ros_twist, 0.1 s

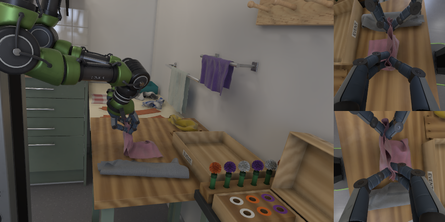R 304 -11 108, 29 41 -87, 95 0 32, 0, tips 0 -4 142, 12 7 145, -12 7 145. L 302 78 108, 25 -62 -75, -95 0 -32, 0, tips 0 4 142, 12 -8 145, -12 -8 145. Camera 199 -919 455, 25 93 -28, 97 -23 10

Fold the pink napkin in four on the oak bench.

right_twist: {linear: {x: 0.102, y: 0.006, z: -0.018}, angular: {x: -0.01, y: 0.11, z: 0.00}}
right_gripper: {position: 0.000}
right_thumb: {thumb_x: 0.000, thumb_y: 0.000, thumb_z: 0.000}
right_index: {index_x: 0.000, index_y: 0.000, index_z: 0.000}
right_middle: {middle_x: 0.000, middle_y: 0.000, middle_z: 0.000}
left_twist: {linear: {x: 0.100, y: 0.002, z: -0.025}, angular: {x: -0.04, y: 0.18, z: 0.00}}
left_gripper: {position: 0.000}
left_thumb: {thumb_x: 0.000, thumb_y: 0.000, thumb_z: 0.000}
left_index: {index_x: 0.000, index_y: 0.000, index_z: 0.000}
left_middle: {middle_x: 0.000, middle_y: 0.000, middle_z: 0.000}
